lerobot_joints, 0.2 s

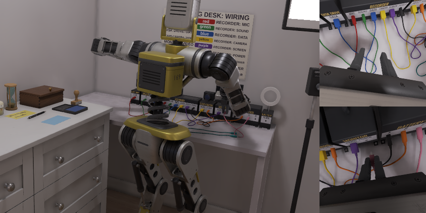R joints 45 2 -45 74 21 -84 28, 565 -9 814, 40 11 -91, 26 -97 0, 11. L joints 58 89 -76 132 59 -56 42, 383 320 883, 46 -8 -89, -17 -98 0, 40. Torso joints 390. Base. Camera -1226 -873 1346, 77 58 -26, 61 -79 8
{"right_j1.pos": 45.4, "right_j2.pos": 2.3, "right_j3.pos": -45.2, "right_j4.pos": 73.6, "right_j5.pos": 21.5, "right_j6.pos": -83.9, "right_j7.pos": 27.8, "right_grip.pos": 10, "left_j1.pos": 58.0, "left_j2.pos": 88.7, "left_j3.pos": -75.5, "left_j4.pos": 131.9, "left_j5.pos": 59.0, "left_j6.pos": -55.6, "left_j7.pos": 42.1, "left_grip.pos": 36, "t1.pos": 390.2, "forward.pos": 0.0, "left.pos": 0.0, "turn_left.pos": 0.0}

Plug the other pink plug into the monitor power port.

{"right_j1.pos": 46.8, "right_j2.pos": -1.2, "right_j3.pos": -45.9, "right_j4.pos": 65.9, "right_j5.pos": 20.5, "right_j6.pos": -79.4, "right_j7.pos": 27.5, "right_grip.pos": 0, "left_j1.pos": 58.0, "left_j2.pos": 88.7, "left_j3.pos": -75.5, "left_j4.pos": 131.9, "left_j5.pos": 59.0, "left_j6.pos": -55.6, "left_j7.pos": 42.1, "left_grip.pos": 36, "t1.pos": 390.2, "forward.pos": -0.1, "left.pos": 0.0, "turn_left.pos": 0.0}
